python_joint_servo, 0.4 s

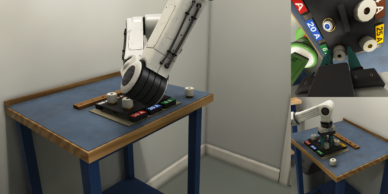R joints -54 37 110 136 -38 -115 -128, 499 -162 62, 0 0 -100, 75 -66 0, 43. Torso joints 527. Base. Camera 334 826 373, 20 -93 -32, -98 -20 -3
arm.servo_j([-0.950, 0.638, 1.926, 2.366, -0.669, -2.011, -2.227])
arm.gripper.move(0.043)
torso.move(0.527)
base.move(0.000, 0.000, 0.000)

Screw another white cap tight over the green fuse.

arm.servo_j([-0.948, 0.640, 1.930, 2.363, -0.668, -2.006, -2.779])
arm.gripper.move(0.025)
